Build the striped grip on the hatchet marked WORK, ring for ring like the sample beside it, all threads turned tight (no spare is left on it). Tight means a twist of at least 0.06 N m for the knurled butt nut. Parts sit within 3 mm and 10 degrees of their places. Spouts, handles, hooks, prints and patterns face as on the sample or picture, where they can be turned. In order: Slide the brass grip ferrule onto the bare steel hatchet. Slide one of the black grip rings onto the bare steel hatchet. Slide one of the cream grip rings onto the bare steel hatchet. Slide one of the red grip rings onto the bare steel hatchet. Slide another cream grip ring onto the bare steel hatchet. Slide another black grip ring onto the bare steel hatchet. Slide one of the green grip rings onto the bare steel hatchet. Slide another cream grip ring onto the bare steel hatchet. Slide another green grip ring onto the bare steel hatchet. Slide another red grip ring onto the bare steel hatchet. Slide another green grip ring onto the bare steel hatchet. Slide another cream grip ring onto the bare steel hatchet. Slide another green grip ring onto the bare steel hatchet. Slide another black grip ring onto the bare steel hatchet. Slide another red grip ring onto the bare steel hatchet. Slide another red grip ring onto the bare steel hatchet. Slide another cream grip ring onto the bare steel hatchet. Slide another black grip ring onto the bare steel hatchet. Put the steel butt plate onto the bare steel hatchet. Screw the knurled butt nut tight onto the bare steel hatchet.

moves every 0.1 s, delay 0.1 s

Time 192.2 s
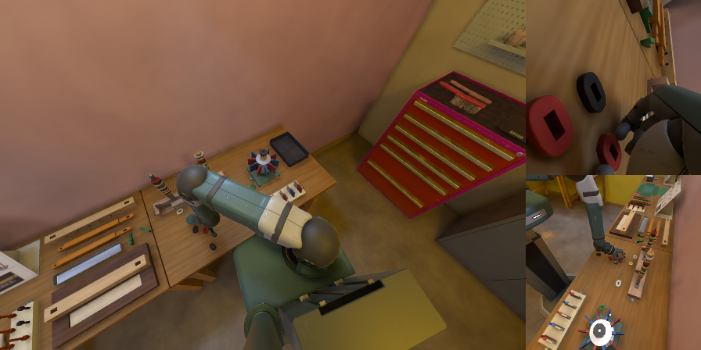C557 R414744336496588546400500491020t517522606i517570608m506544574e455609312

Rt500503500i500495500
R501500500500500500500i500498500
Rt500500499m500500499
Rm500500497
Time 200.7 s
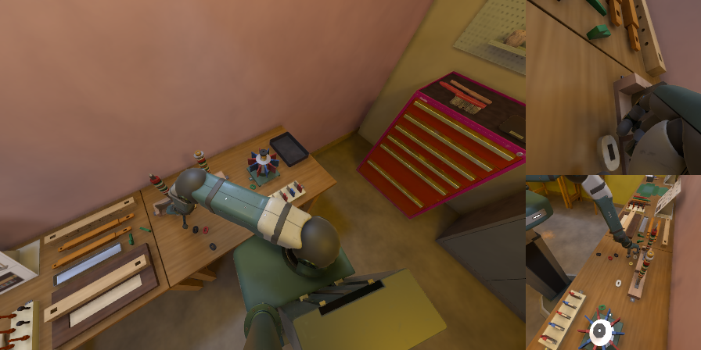C557 R389740341503597524401500513028t516517607i516577608m507543574e454610311

hold
R499500501504495500500
R498501503510489499500
R496502504516483500500
R495503505522478501500
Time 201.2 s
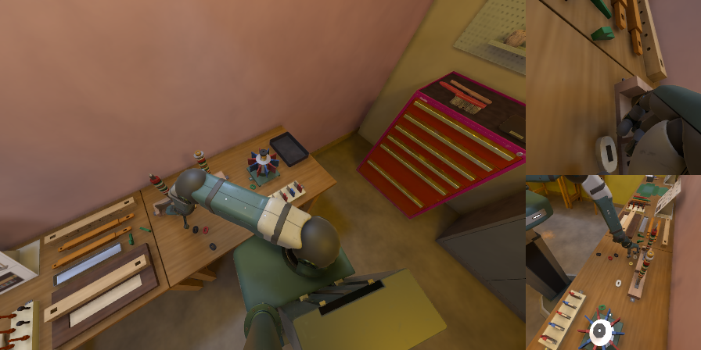C557 R388740342502595531400500506028t516517607i516577608m507543574e454611311

R495504505525478503500
R496504505524482505500
R498505504517488504500
R498506503510493503500t501506500i500495500
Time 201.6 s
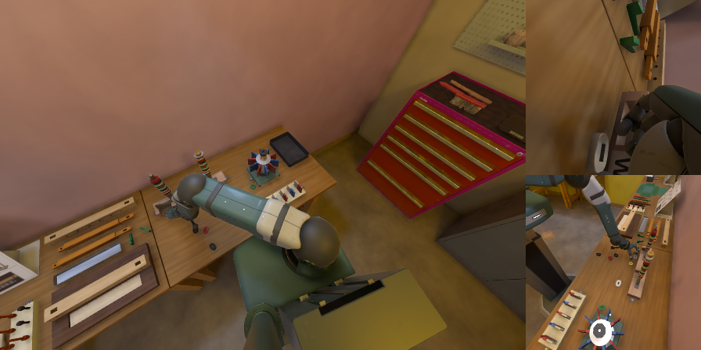C557 R386741346485580559403500476028t516517607i516577608m507543574e453616310

R499508501
R500509500i501495500
R500505500500500500500i501495500
Ri500495500
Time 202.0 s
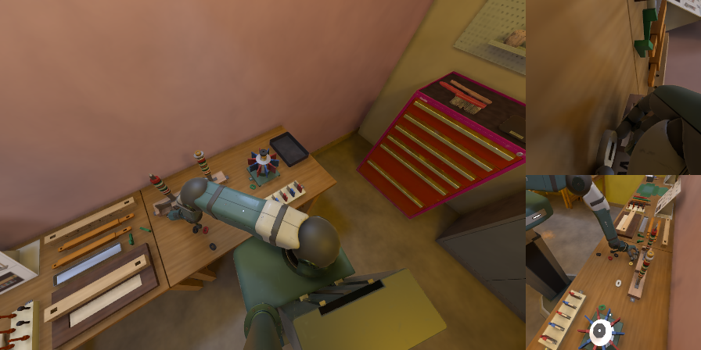C557 R385743346480574565404500470021t516522607i517572608m507543574e454621309

Rt500498499i500499499
Rt500499499m500500498
Rt500502499i500497499m500500497
Rt500503500m500500497
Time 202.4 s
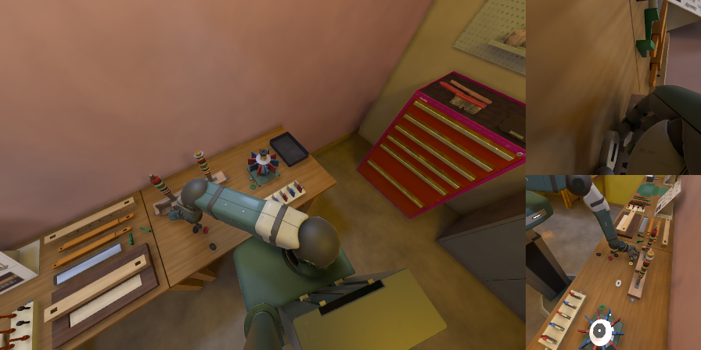C557 R385744346480574565404500470021t516520606i517570607m507543573e454621309

Rm500500497
hold
R501499500m500500498
R503491500
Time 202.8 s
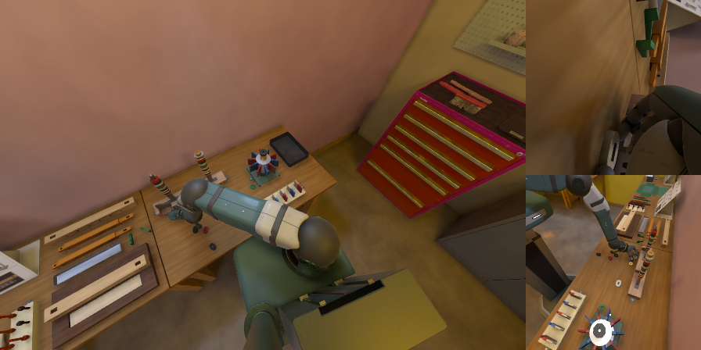C557 R385744346480574565404500470020t516522607i517569608m507543569e454621309

R507484498
R520486495
R532494492500501500500
R530503493
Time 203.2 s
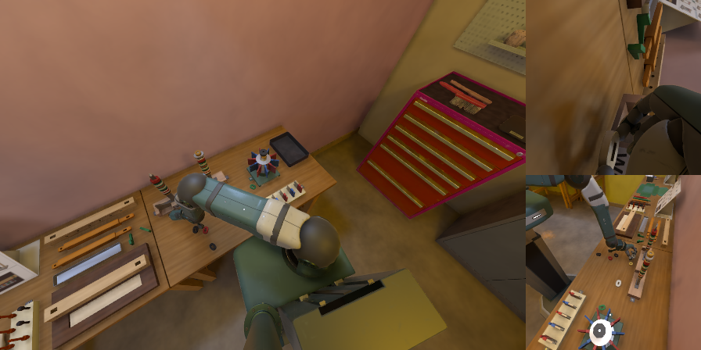C557 R391739345480574565404500471019t517522607i517570608m507543568e454615310

R520509496
R510512498
R503512500
R500507501497502499500
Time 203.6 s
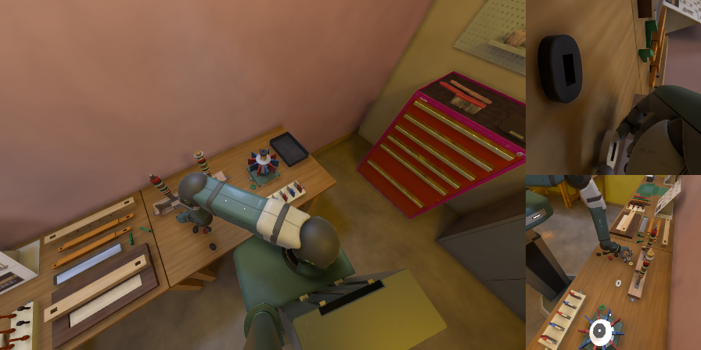C557 R398742343481574565404500471019t517522607i517570608m507543568e454615311

R501502501494504499500i500498499
Rt501500500i500499500
R500500500t500499500i500501500
Rt500496500i500503500
